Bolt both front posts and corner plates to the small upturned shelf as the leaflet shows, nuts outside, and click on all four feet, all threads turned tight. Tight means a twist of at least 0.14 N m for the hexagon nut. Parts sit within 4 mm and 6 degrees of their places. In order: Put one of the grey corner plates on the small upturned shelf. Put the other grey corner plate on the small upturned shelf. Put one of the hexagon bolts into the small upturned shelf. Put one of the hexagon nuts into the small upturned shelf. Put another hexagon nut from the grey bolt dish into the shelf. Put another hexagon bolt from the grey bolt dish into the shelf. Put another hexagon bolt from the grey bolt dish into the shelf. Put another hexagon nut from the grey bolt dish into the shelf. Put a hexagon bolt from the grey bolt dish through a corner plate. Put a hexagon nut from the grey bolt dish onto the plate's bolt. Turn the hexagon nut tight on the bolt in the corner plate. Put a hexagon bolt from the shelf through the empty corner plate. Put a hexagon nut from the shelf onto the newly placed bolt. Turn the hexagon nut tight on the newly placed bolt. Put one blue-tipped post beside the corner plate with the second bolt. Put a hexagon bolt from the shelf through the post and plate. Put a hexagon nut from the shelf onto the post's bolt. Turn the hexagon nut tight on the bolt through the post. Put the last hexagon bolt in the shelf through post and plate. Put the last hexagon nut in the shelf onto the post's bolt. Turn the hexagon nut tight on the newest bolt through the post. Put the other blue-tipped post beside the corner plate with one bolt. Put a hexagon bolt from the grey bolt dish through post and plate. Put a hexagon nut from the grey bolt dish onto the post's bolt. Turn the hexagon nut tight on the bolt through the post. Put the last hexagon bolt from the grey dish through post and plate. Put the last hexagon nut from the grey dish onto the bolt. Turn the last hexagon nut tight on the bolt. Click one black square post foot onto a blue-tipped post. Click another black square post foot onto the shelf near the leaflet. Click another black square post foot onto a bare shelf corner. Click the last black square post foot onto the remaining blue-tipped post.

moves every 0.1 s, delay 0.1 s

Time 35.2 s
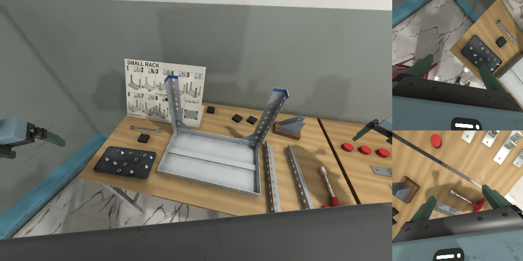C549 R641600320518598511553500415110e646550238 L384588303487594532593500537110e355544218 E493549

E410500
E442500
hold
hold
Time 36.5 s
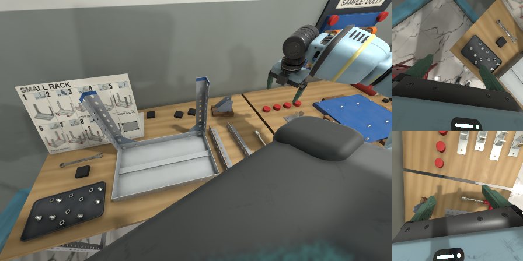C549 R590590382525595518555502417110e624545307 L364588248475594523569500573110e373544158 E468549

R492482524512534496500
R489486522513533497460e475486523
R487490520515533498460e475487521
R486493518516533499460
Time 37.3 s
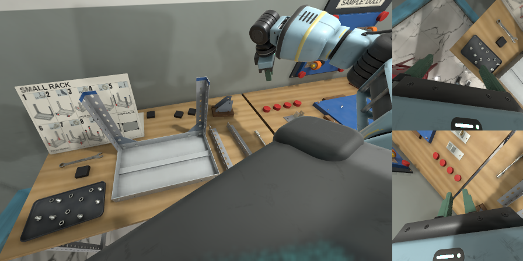C549 R579581398547586519463539416024e603535326 L365588248475594524569500573110e373544158 E468549

R482506508517531504500
R482508507517532506500e481499509
R481509506517532507500
R481511505517531507500
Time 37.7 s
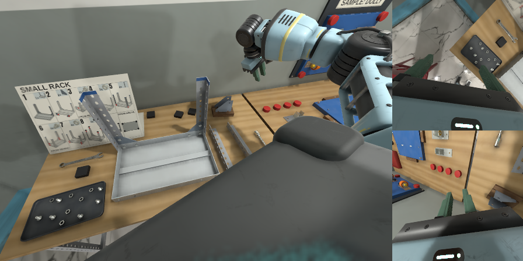C549 R571584402549585517428551454024e593536331 L364588248475594524569500573110e373544159 E468549

R481514504516531507500
R482514503516532508500
R483514503515532509500
R484515502514532509500
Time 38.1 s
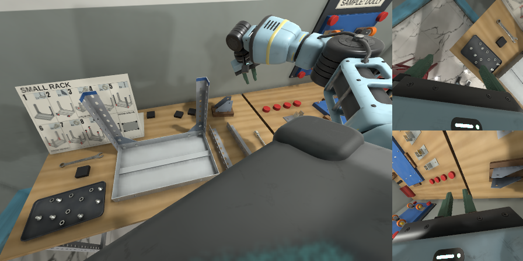C549 R563590404547587515412547504024e586538335 L364588248475594523569500573110e373544159 E468549

R484516502513532510500e489505504
R485516502512532510500e490505503
R486516501512533510500e492507503
R486517501511533511500e494508502
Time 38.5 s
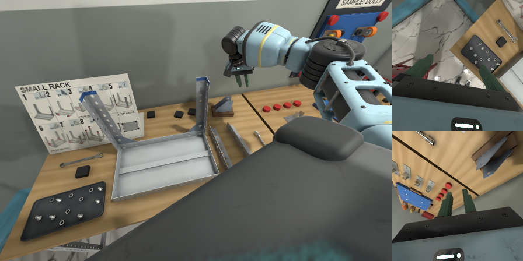C549 R557597404540591510420529553024e581541337 L364588248475594524569500573110e373544158 E468549

R488518501509533511500
R489516501508533511500
R490517500507533511500
R491518501506532511500
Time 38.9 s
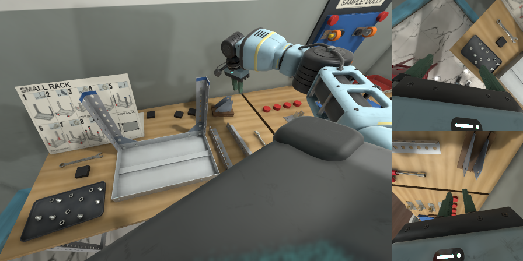C549 R551604405528596505453509588024e578545337 L364588248475594524569500573110e373544158 E468549

R491520502504529513500
R493525505501522517500
R496527506499515518500
R499518504499508512500
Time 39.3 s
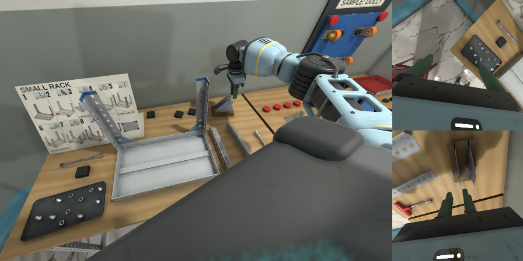C549 R548614406508600500489500599024e579550337 L364588248475594524569500573110e373544158 E468549

hold
R499500500501500501500
hold
hold
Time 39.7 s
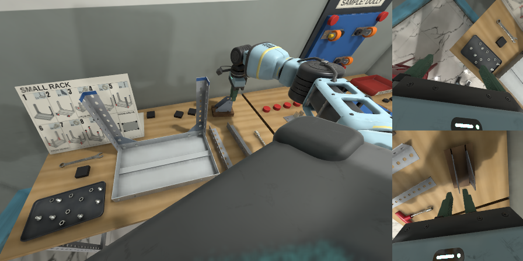C549 R547617407500600500493500600024e580553337 L364588248475594524569500573110e373544158 E468549

R496506502
R493511503500499500500
R493514502
R497514501
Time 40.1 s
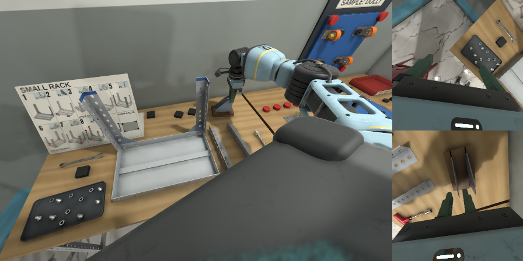C549 R546620407500600500492500600024e577554337 L364588248475594523569500573110e373544158 E468549

R499515500e494503502
R500513500
R500507501500500500500
R500503500
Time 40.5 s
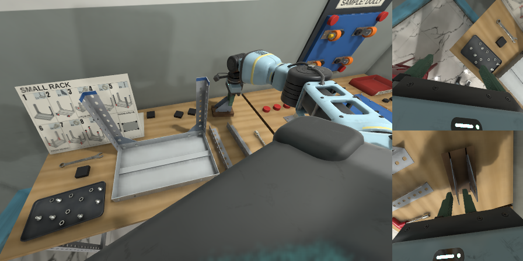C549 R545626408500600500492500600024e575556338 L364588248475594524569500573110e373544158 E468549

hold
R500500500500500500476
hold
hold
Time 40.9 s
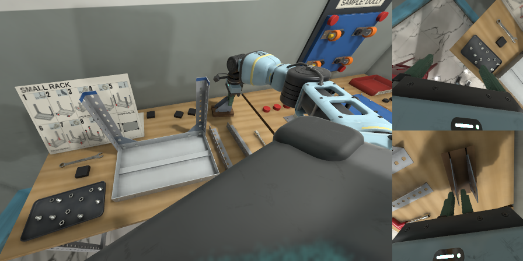C549 R545626408500600500492500600009e575557338 L364588248475594524569500573110e373544158 E468549

hold
hold
hold
R500492500
R500483500
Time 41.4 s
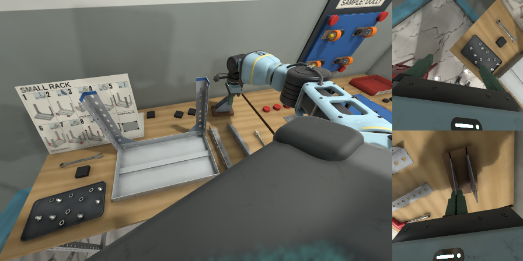C549 R545626408500600500492500600001e575557338 L364588248475594524569500573110e373544158 E468549

R500475500
R501473496500499500500
R504476484500494499500
R507482470499489498500
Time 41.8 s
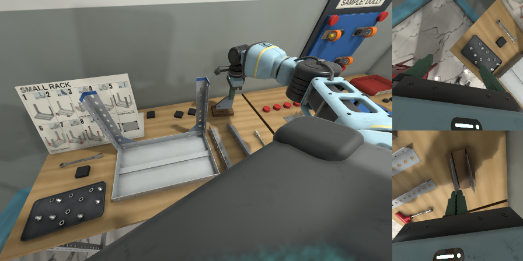C549 R545615406500600500491500600001e578553337 L364588248475594524569500573110e373544158 E468549

R509485458499486498500
R507486451499483498500
R505487448498482498500e538491481
R502488448498482498500
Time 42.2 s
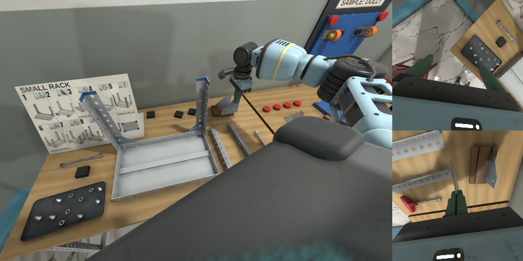C549 R548609388504600501469501595001e595549331 L364588248475594524569500573110e373544158 E468549

R498490449498482497500
R495491449497481497500
R491491447497480497500
R488492444497479497500
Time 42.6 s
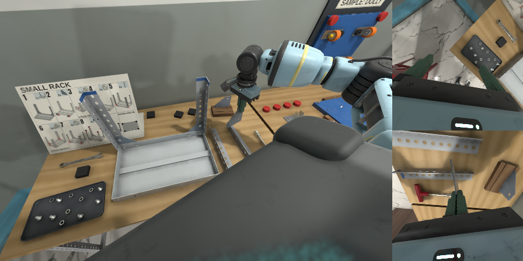C549 R547605366508600500444505583001e607547324 L364588248475594523569500573110e373544158 E468549

R483494443497478498500
R479495443496478498500
R476496444496478497500e489497509
R473497446496477497500e479497515
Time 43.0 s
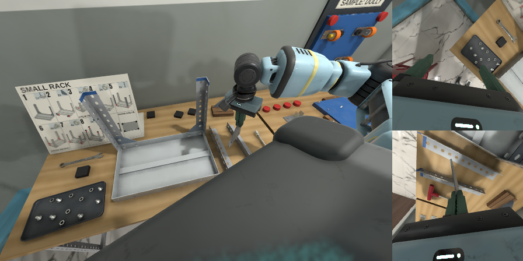C549 R540602342512599500421510561001e609547322 L364588248475594524569500573110e373544159 E468549

R469499447495477498500e472499519
R466500448495477499500e462500522
R464502450495478499500
R462503452495478498500
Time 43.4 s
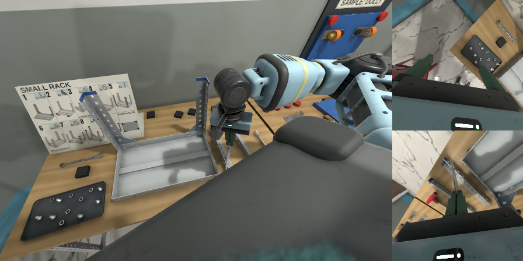C549 R527602320516599500406515530001e598546330 L364588248475594524569500573110e373544158 E468549

R459503454495477499500
R457504456495477500500
R455506458495478500500e428505510
R454507460495478500500e427505503
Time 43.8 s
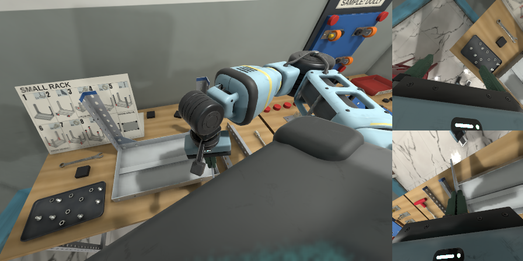C549 R510603300518598499402518496001e571548339 L364588248475594523569500573110e373544158 E468549

R453507462495477501500e429507496
R452509464494476501500e433510491
R450510467494476501500
R448510470494476502500
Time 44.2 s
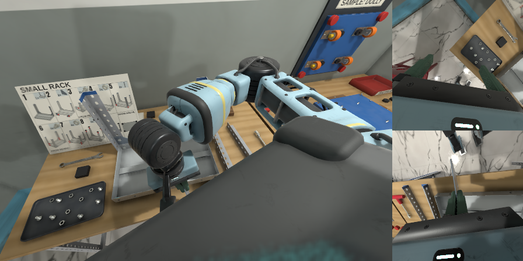C549 R489607284518598497409516462001e540551338 L364588248475594523569500573110e373544158 E468549

R446511474494474503500
R445512477494473503500
R444513481495472504500
R443514487495471505500
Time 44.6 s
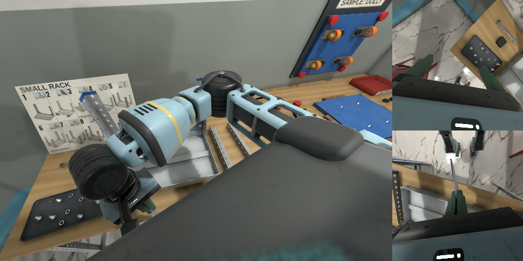C549 R466612273517598496430509429001e517556329 L364588248475594523569500573110e373544158 E468549

R445515494494470506500e470505476
R448514501494469506500
R455512509495470506500
R463512515496472506500
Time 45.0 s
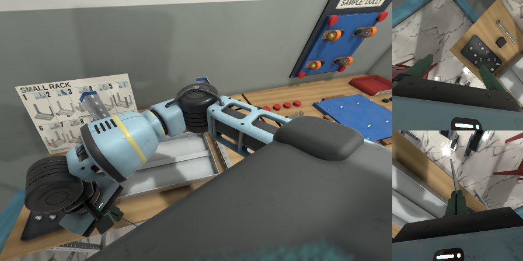C549 R443618270511599494468498405001e502559318 L364588248475594524569500573110e373544159 E468549

R471510521497474507500
R478508526498476506500
R484507529498479506500
R488506529498480505500
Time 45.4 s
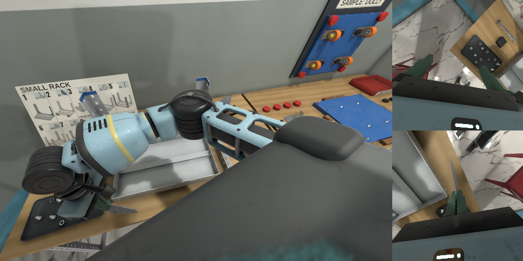C549 R431622279505600493506492400001e499561315 L364588248475594524569500573110e373544159 E468549

R493504522499486504500
R497501510500493502500
hold
hold
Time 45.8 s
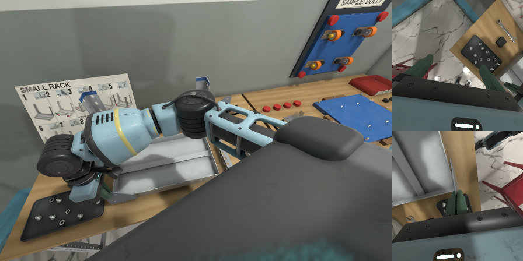C549 R429623286502600492523492403001e501562316 L364588248475594524569500573110e373544158 E468549

R501501500
R502505502
R503508503
R503509503499501500500
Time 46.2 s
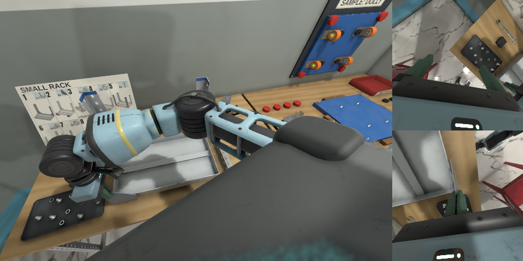C549 R429625287502600492523492403001e501562316 L364588248475594524569500573110e373544158 E468549

R502509503e501501501
R501508503
R499506502
hold
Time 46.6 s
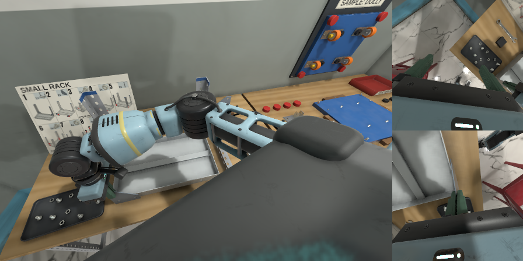C549 R430628288501600491523491403002e502563317 L364588248475594524569500573110e373544159 E468549

hold
hold
hold
R500503500501500500500
R500502500501500500524
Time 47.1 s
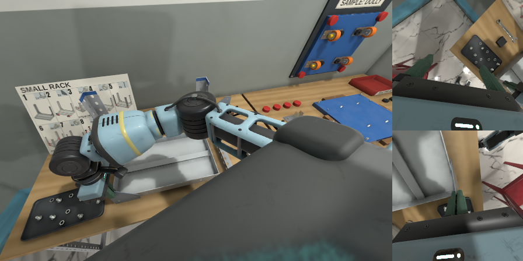C549 R430628288502600491523491403001e502563317 L364588248475594523569500573110e373544159 E468549

hold
R500501501
hold
R500497500
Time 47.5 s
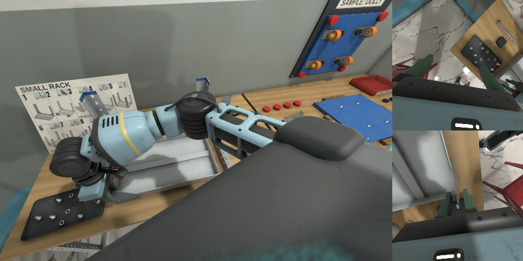C549 R430628288502600491523491403025e502563317 L364588248475594524569500573110e373544158 E468549

R499486501
R499475501
R500472494500500503500
R503478485499500506500
